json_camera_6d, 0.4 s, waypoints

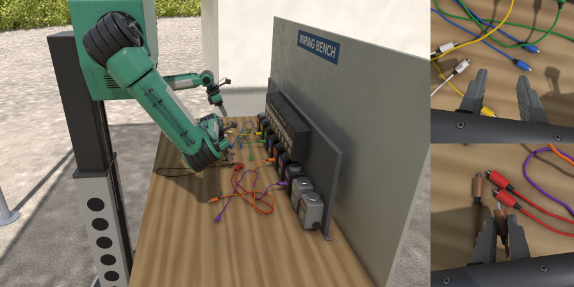R 61 67 1435, 41 73 55, 42 38 -82, 14. L 49 -161 1660, 43 80 42, 7 43 -90, 36. Base. Camera 755, -2 -90 -44
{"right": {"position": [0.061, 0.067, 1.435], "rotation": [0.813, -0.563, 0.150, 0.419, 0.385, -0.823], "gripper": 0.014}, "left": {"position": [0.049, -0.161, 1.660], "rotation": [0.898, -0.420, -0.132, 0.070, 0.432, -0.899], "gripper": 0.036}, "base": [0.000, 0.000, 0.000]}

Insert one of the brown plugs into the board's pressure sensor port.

{"right": {"position": [0.086, 0.048, 1.273], "rotation": [0.855, -0.515, 0.055, 0.303, 0.411, -0.860], "gripper": 0.000}, "left": {"position": [0.049, -0.160, 1.659], "rotation": [0.898, -0.419, -0.131, 0.070, 0.432, -0.899], "gripper": 0.036}, "base": [0.000, 0.000, 0.000]}
